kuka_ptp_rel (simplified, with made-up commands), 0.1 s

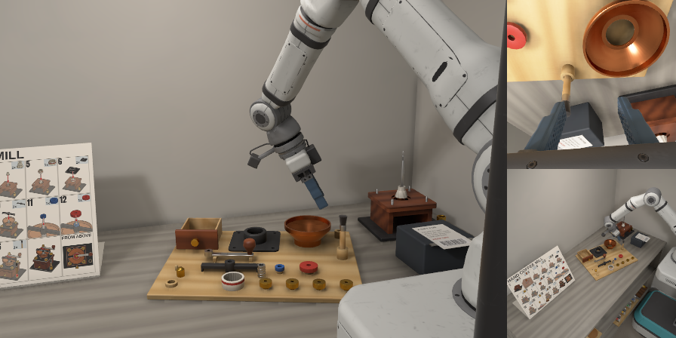R joints -16 43 95 -28 60 -40, 589 60 139, -11 -46 -88, 97 -26 1, 57. Torso joints 512. Base. Camera -391 449 488, 94 -23 -26, -25 -97 -3

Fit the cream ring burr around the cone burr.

PTP_REL {A1 -2.24, A2 0.30, A3 0.10, A4 0.86, A5 0.29, A6 1.70}
